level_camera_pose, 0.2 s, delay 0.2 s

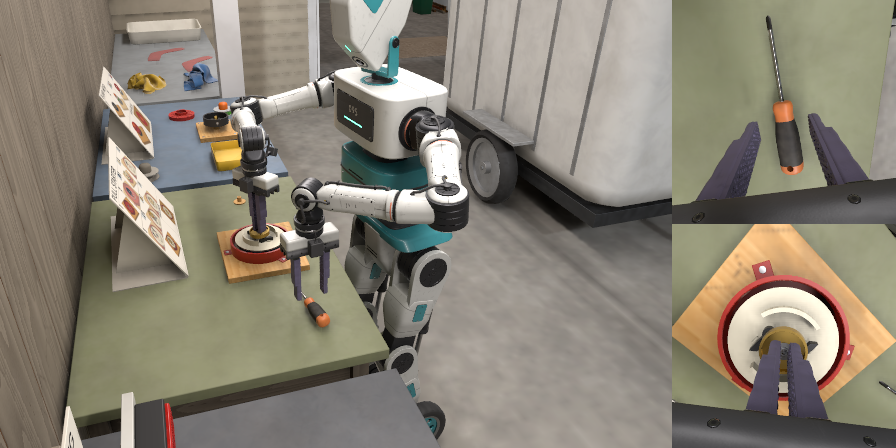R -214 799 1383, 1 100 0, 79 -1 -61, 9. L -62 827 1124, 0 100 0, 91 0 42, 56. Base. Camera 1745, 0 50 87, 100 0 0
R447700596501600500579499439009 L485707531500600500591500542056 B500500500

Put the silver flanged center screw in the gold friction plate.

R446700596500600500499500400000 L484707531
